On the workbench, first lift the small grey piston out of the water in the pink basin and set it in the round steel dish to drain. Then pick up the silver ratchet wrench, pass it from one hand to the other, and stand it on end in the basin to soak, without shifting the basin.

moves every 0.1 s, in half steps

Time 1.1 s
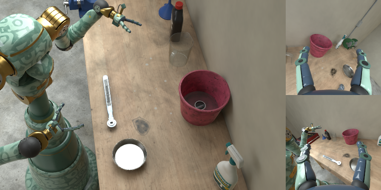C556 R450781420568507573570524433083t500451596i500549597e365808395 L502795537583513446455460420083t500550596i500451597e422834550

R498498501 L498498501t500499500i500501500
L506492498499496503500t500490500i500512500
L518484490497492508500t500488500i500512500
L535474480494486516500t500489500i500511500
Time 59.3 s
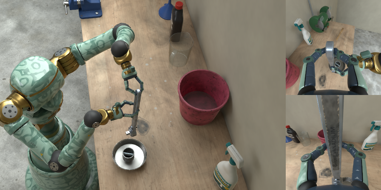C556 R504814450590514541541501409022t500485595i500518596e428855412 L504792451536547420409500459007t500503595i500486596e488805539

hold
R496500500t500513495i500478491
Rt500499500i500499500
Rt500498500i500502500
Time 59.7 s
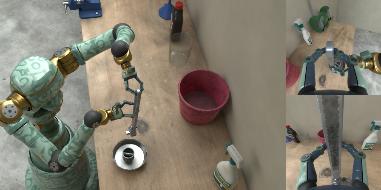C556 R504814450590513541541501409024t500483596i500518596e428856412 L504792451536547420409500459007t500503595i500486596e488806539

Rt500497500i500504500
Rt500493500i500507500 L496496500499500498500
Rt500492500i500506500
Ri500504500
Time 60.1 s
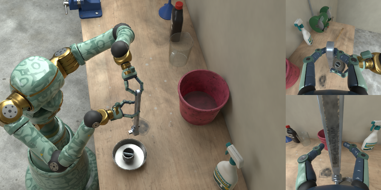C556 R504814450590514541541501409037t500476596i500524597e428855412 L504792451536547420409501459007t500503595i500486596e488806539

hold
R484496494
R465492485
R442492473499502503500t500491500i500509500
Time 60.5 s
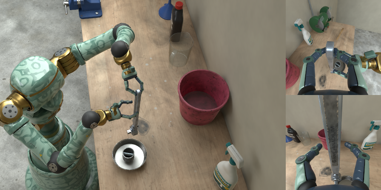C556 R501814449590514541541501409041t500474596i500526597e427856410 L504792451536547419409501459007t500503595i500486596e488806539

R422494460497506508500
R412500453494510516500 L502492504499498498500
R416510452492514523500t500497500 L511486510497494497500
R422516451490518528500i500502500 L521478519494488496500
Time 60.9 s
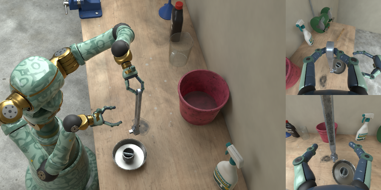C556 R484814440591525534535501406059t500465596i500534597e418855401 L506791452538546420409501458007t500503595i500486596e488806539

R427518451489520531500 L529472522493486494500
R433516455490518528500 L541462528491482493500e494492507
R439514461491516526500 L550456535490478491500e493492509
R449512468494514522500 L560452542487474490500e494494507
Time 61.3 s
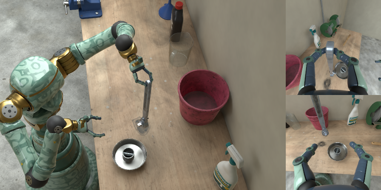C556 R470818430587545520522500402060t500464596i500535597e410851394 L515784458550539423416502446007t500503595i500486596e487805542

R460508474495510518500 L570452546486470489500
R473504483496506511500 L578452549486468489500
R486502493 L581454552489468490500
L584460553490468491500
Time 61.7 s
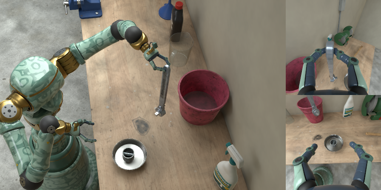C556 R465820426584553514517499401060t500464596i500535597e406849391 L532775468569528433430502428007t500503595i500486596e486804542

L585468555492468492500
L587476556495466493500
L588482558496466495500
L586494552497468499500
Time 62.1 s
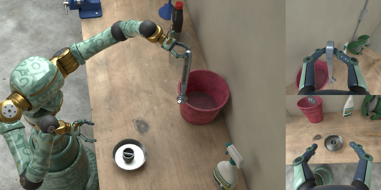C556 R465820426584553514517499401060t500464596i500535597e406849391 L552770480584522451450501414007t500503595i500486596e487803539

L581512546502472504500
L571530537503476507500
L560542528505480511500
L547556519506484515500
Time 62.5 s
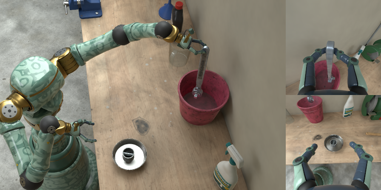C556 R465820426584553514517499401060t500464596i500535597e406849391 L569776489590528467466500406007t500503595i500486596e488802532

L537568510507486517500
L527578501508490518500
L515588494508494518500
L503590488507498517500e508526503
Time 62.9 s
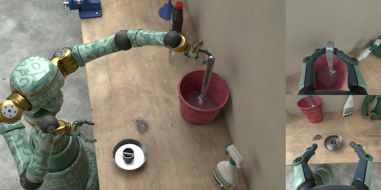C556 R465820426584553514517499401060t500464596i500535597e406849391 L576793490588541476473502404007t500503595i500486596e491806529

L495586485506498513500
L491576484507500510500
L491568484507500506500
L493554488505500502500
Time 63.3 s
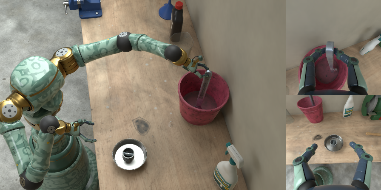C556 R465820426584553514517499401060t500464596i500535597e406849391 L576811487585549479473504404007t500503595i500486596e492812532

L492540491503500501500
L491528493
L491522495502500499500t500479484i500535474
L494514496
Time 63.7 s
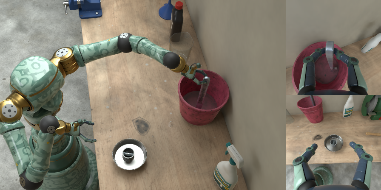C556 R464820426584553514517499401060t500464596i500535597e406849391 L575818485585549479473506404006t500503595i500486596e492815534

L497514499503500501500
hold
hold
hold
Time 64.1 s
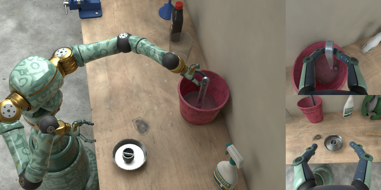C556 R464820426584553514517499401060t500464596i500535597e406849391 L575818485585548480473507404006t500503595i500485596e492815534

hold
hold
R500498504 Lt500480486
hold
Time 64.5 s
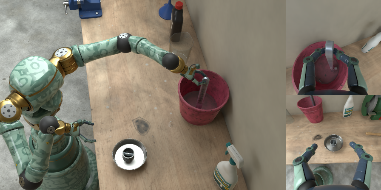C556 R464820426584553514517500401060t500464596i500535597e407849391 L575818485585548480473507404006t500503595i500485596e492815533

hold
hold
L494510481507500501500
L489510459514500498500
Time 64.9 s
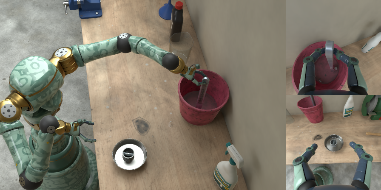C556 R464820426584553514517499401060t500464596i500535597e407849391 L574818483585549480473508404006t500503595i500486596e493815532

L484512444520502496500
L482516443520502496500
L482520443520502496500
R499498503 L484520448520500496500
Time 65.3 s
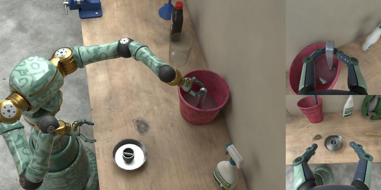C556 R464820426584553514517499401060t500464596i500535597e407849391 L571819471587547485472523407006t500503595i500486596e494814524

L487518460516500497500
L491516474511500500500
L495512489506500499500
L497508499503500501500
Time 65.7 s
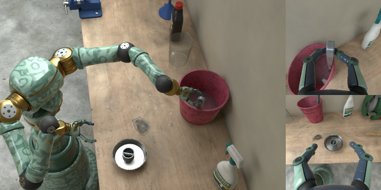C556 R465820426584553514517500401060t500464596i500535597e407849391 L569821464588546489472531409006t500503595i500486596e494813519

hold
hold
L502508504t500483490i500529483
Lt500494497i500511496
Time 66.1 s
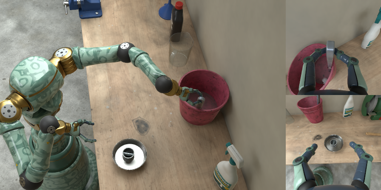C556 R465820426584553514517499401060t500464596i500535597e407849391 L569821463588546489472531409007t500504595i500486596e494813519

Lt500501500i500499500
L501508506t500503500i500497500
Lt500505500i500496500
Lt500519500i500488500
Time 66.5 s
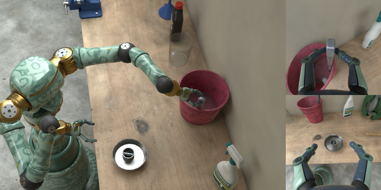C556 R465820426584553514517499401060t500464596i500535597e407849391 L569823464588547489472531409014t500507596i500483596e494814519

Li500491500
Lt500511500i500497500
Lt500503500
hold
